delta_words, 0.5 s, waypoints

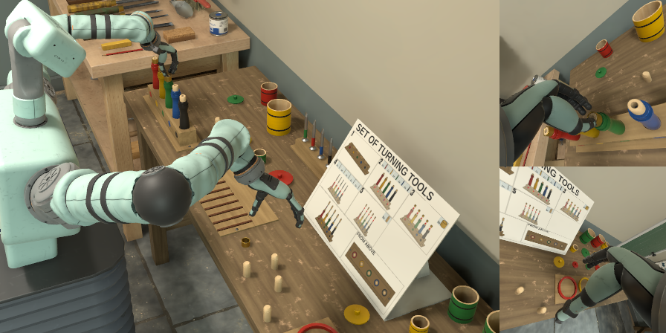R 53 880 1052, 0 100 0, 97 0 -26, 81, tips 13 -10 103, 18 89 104, 3 90 105. L -260 961 1864, -2 100 -2, -65 -3 -76, 14, tips 13 -26 104, 20 -52 106, 5 -53 106. Base. Camera 1146, 0 58 81, 100 0 0

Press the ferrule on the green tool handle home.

R down 1 tipaway 0t500500500 L left 3 down 1 tipaway 1 tipright 1 open 8t500504500i500496500m500496499 B500500500
